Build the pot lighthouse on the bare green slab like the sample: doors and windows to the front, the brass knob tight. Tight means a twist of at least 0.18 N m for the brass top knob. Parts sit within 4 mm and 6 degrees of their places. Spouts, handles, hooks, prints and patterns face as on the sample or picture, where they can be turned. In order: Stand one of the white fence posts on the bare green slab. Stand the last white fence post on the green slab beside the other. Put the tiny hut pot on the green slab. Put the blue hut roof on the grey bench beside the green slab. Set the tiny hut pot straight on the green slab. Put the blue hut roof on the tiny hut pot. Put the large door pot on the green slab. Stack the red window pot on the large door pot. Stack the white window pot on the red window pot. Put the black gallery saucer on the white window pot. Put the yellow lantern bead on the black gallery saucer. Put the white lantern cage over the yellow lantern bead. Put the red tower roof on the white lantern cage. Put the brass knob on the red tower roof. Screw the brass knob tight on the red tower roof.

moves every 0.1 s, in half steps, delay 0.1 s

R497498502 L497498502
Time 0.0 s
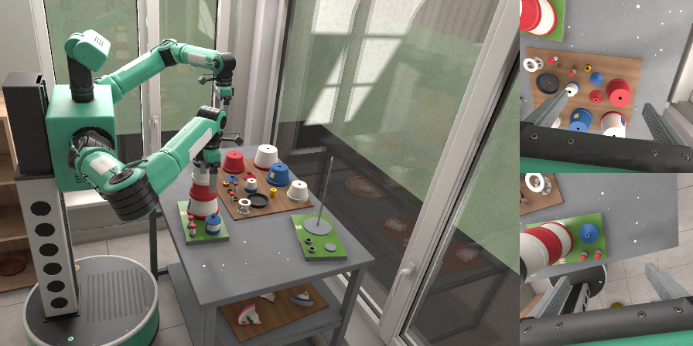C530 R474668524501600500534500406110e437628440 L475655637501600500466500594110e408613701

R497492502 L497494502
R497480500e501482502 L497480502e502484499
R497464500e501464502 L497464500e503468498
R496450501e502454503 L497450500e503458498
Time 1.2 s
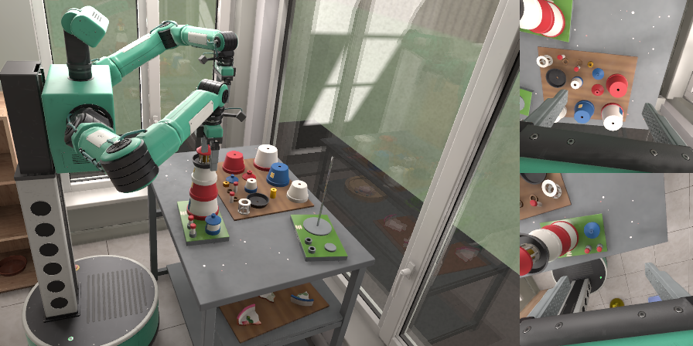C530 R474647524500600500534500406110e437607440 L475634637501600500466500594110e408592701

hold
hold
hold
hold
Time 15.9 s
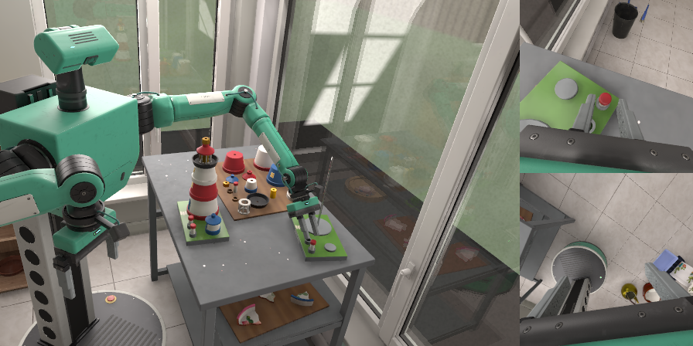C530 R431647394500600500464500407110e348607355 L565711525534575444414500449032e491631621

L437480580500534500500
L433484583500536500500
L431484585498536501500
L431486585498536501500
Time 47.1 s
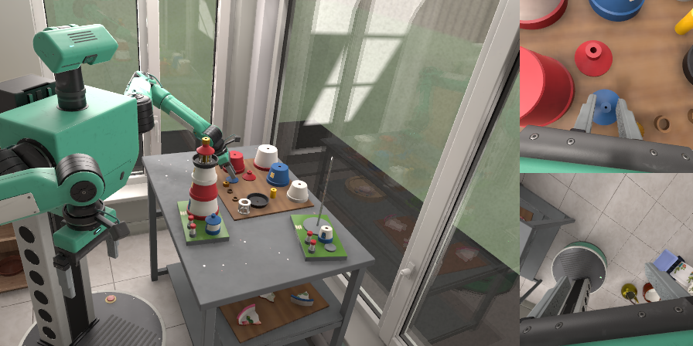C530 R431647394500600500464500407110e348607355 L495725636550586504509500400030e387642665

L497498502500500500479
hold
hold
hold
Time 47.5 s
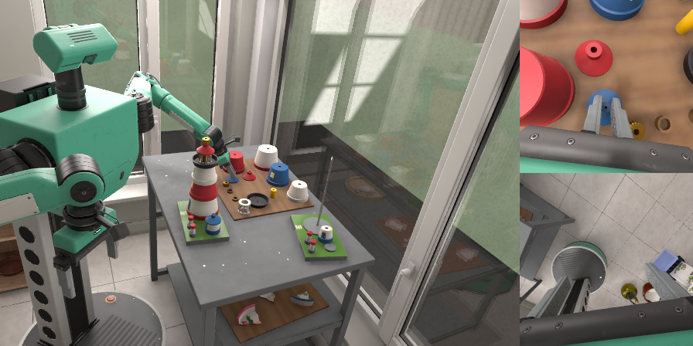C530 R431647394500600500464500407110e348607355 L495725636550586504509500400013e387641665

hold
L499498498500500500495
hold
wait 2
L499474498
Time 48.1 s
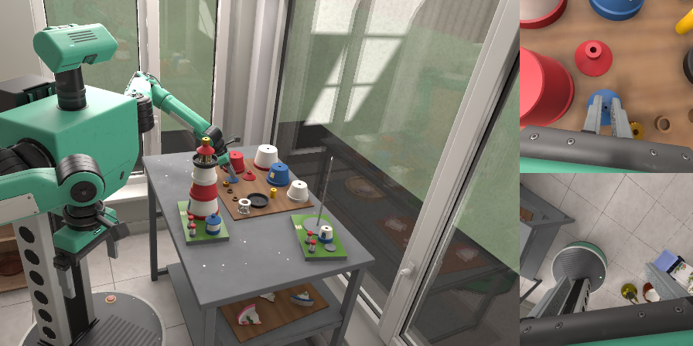C530 R431647394500600500464500407110e348607355 L495725636550586504509500400013e387641665

L501450494
L511438474500502500500
L524438449500506500500
L536442428500508500500e552506509
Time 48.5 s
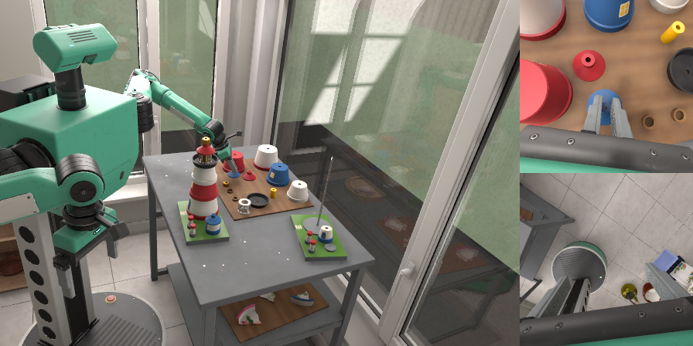C530 R431647394500600500464500407110e348607355 L497714630550586503507500400013e389638665

L543448417500510500500
L545450411500510500500
L544448409500510500500
L544448412499510498500
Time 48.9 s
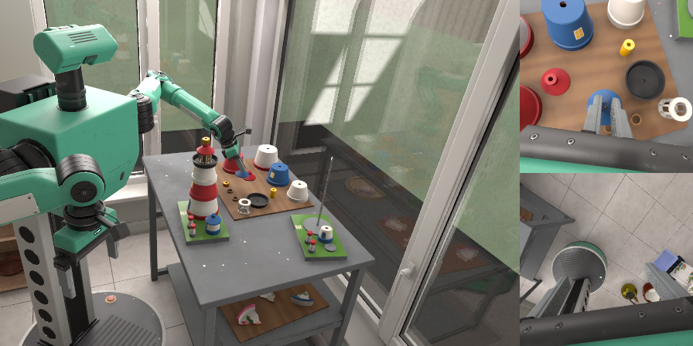C530 R431647394500600500464500407110e348607355 L507703612550587500500501400013e406639667

L544448412499512498500
L545448411500512500500
L547450409500510500500
L550456410499510498500
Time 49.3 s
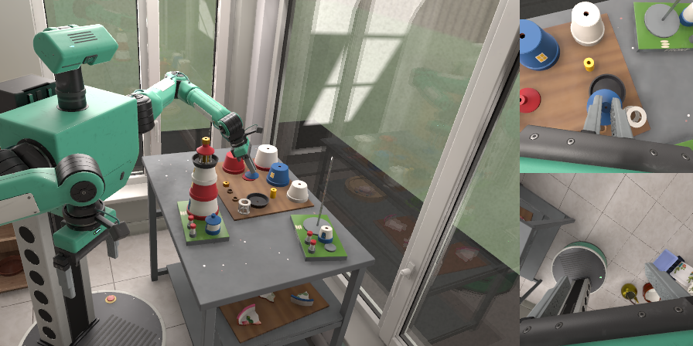C530 R431647394500600500464500407110e348607355 L517692593550587496492500400013e428637665

L555462411499512498500
L561470411500512500500
L565480413498512501500
L569492415500512500500e605476443
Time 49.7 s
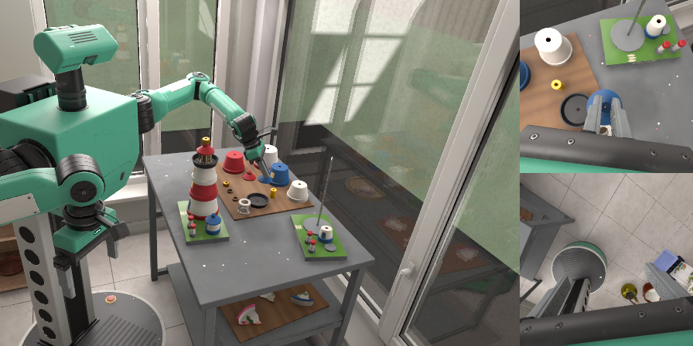C530 R431647394500600500464500407110e348607355 L530686573549587491483500401013e452633656

L574500419499512498500e599474438
L578508424499512498500
L580518430499510498500
L582526433499510498500
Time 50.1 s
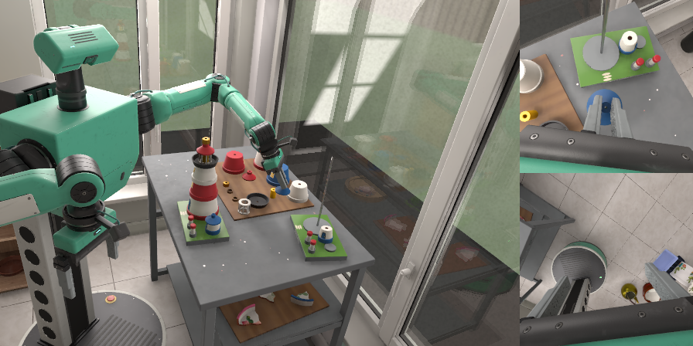C530 R431647394500600500464500407110e348607355 L547688557548587487475499403013e472629643

L583532437499512498500
L584536442499512498500e567500427
L584538442499510498500e565500421
L584538442500510497500
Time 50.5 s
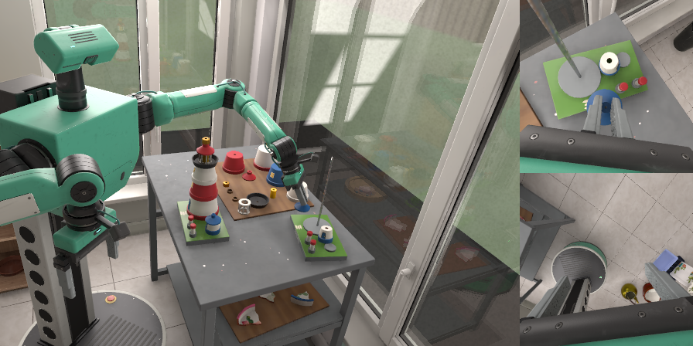C530 R431647394500600500464500407110e348608355 L565696543547587483467499406013e487628627

L582538443502510499500
L579536445500510500500
L574534449499510498500
L560526460499508498500
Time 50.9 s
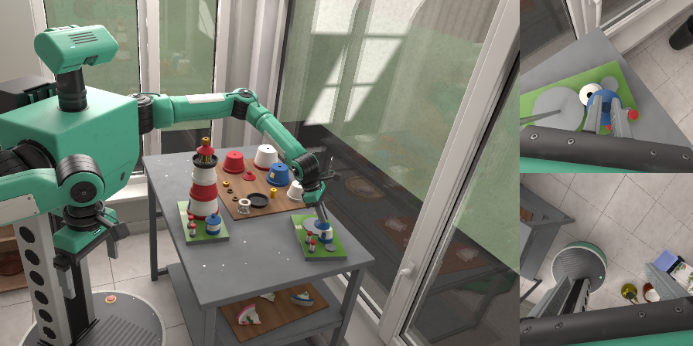C530 R431647394500600500464500407110e348608355 L583704530545587479460499408013e498633610

L542520473
L522508489499502498500
hold
hold
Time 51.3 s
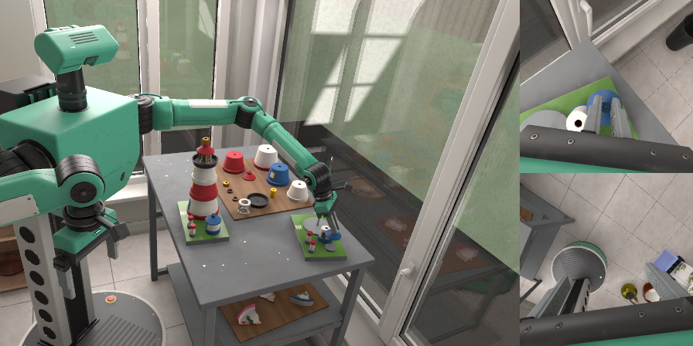C530 R431647394500600500464500407110e348608355 L589707526545586478458499409013e500635604

L500498503
hold
L498500501
L498502501502500499500
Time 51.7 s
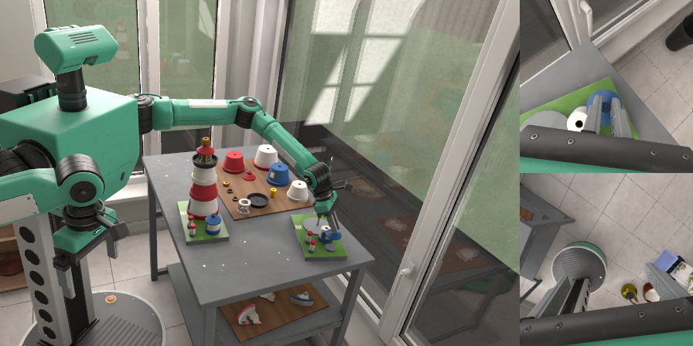C530 R431647394500600500464500407110e348608355 L589707526545586478458499409013e501636603

L498506501
L500510500
L500510500
L500510500
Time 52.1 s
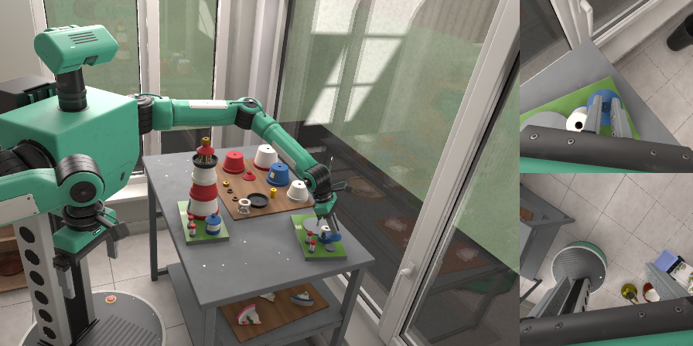C530 R431647394500600500464500407110e348608355 L589709526546586479458500409013e501636603

L497510500
L496510501
L497508502
L498506501
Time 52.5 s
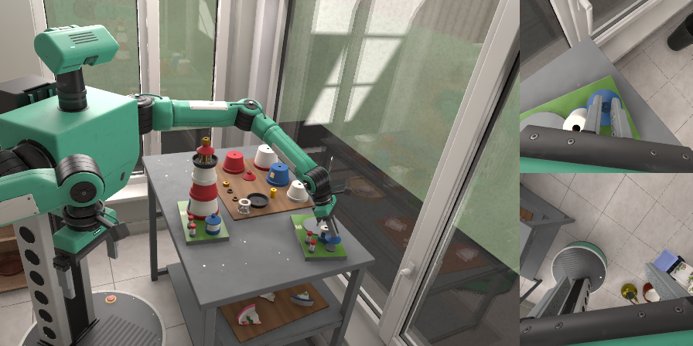C530 R431647394500600500464500407110e348608355 L589712526546586479458500409013e501638602

L498504501
L498500501
hold
hold
